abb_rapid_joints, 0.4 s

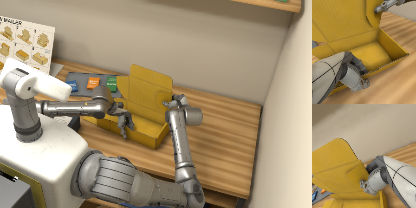R joints 33 28 -27 91 50 -44 64, 753 -94 951, 7 85 -51, 99 -13 -7, 3, tips 18 46 130, 23 63 133, 7 66 133, -11 69 132. L joints 41 30 -55 100 45 -67 73, 604 15 827, -34 -41 -84, -94 7 35, 19, tips 16 -33 135, 25 -68 135, 6 -68 135, -11 -65 129. Torso joints 767. Base. Camera -461 -587 2111, 68 30 -67, 45 -89 6
T_ROB_R: MoveAbsJ [33.4,27.9,-26.8,91.3,50.1,-44.2,63.6], vmax, fine, tool0;
T_ROB_R: g_MoveTo 2.6;
T_ROB_R: Set_thumb [18.2,46.0,129.6];
T_ROB_R: Set_index [23.3,63.4,132.8];
T_ROB_R: Set_middle [6.7,66.4,132.7];
T_ROB_R: Set_ring [-11.1,68.5,131.6];
T_ROB_L: MoveAbsJ [40.7,30.5,-55.4,99.5,44.7,-67.4,73.3], vmax, fine, tool0;
T_ROB_L: g_MoveTo 18.8;
T_ROB_L: Set_thumb [15.7,-33.3,134.7];
T_ROB_L: Set_index [24.9,-68.1,135.3];
T_ROB_L: Set_middle [6.3,-68.4,135.4];
T_ROB_L: Set_ring [-11.4,-64.6,128.8];
Set_torso [766.7];
Set_base [0.0,0.0,0.0];

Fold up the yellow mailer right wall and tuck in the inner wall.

T_ROB_R: MoveAbsJ [34.1,27.2,-27.2,90.2,50.0,-44.1,63.5], vmax, fine, tool0;
T_ROB_R: g_MoveTo 0.0;
T_ROB_R: Set_thumb [16.2,61.4,123.3];
T_ROB_R: Set_index [22.4,49.5,128.5];
T_ROB_R: Set_middle [5.8,59.5,131.2];
T_ROB_R: Set_ring [-11.1,62.8,129.6];
T_ROB_L: MoveAbsJ [39.8,30.1,-55.6,97.6,46.4,-65.7,71.8], vmax, fine, tool0;
T_ROB_L: g_MoveTo 20.4;
T_ROB_L: Set_thumb [15.9,-33.4,134.7];
T_ROB_L: Set_index [24.5,-68.3,135.2];
T_ROB_L: Set_middle [5.6,-72.4,137.4];
T_ROB_L: Set_ring [-14.3,-99.1,133.6];
Set_torso [765.3];
